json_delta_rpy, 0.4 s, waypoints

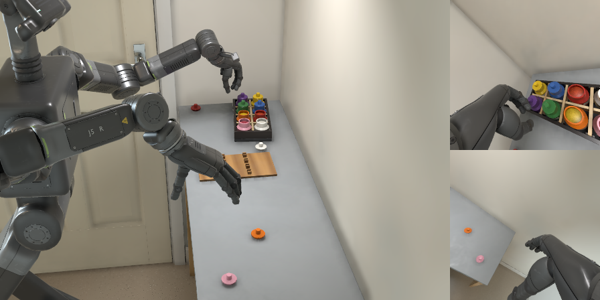R 384 -327 338, 0 0 -100, 100 0 0, 96, tips 15 -12 123, 21 106 124, 4 106 125, -13 107 122, -28 104 102. L 512 582 121, -1 1 -100, -70 -71 0, 18, tips 15 -30 124, 24 -63 125, 7 -64 126, -10 -41 63, -21 -39 57. Base. Camera 360 -1267 1030, 6 84 -53, 100 -7 -1

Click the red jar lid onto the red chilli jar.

{"right": {"position": {"x": -1.6, "y": 1.0, "z": 0.9}, "rotation": {"roll": -0.1, "pitch": -0.1, "yaw": 0.0}}, "left": {"position": {"x": -104.6, "y": 62.4, "z": -13.8}, "rotation": {"roll": -0.5, "pitch": -0.5, "yaw": 8.7}, "thumb": {"thumb_x": 0.1, "thumb_y": 0.3, "thumb_z": 0.0}, "index": {"index_x": 0.0, "index_y": 0.1, "index_z": 0.0}, "middle": {"middle_x": 0.0, "middle_y": 0.3, "middle_z": 0.0}, "ring": {"ring_x": 0.0, "ring_y": 0.0, "ring_z": 2.8}, "little": {"little_x": 0.0, "little_y": 0.0, "little_z": 1.6}}, "base": {"forward": 0.0, "left": -0.1, "turn_left": 0.0}}
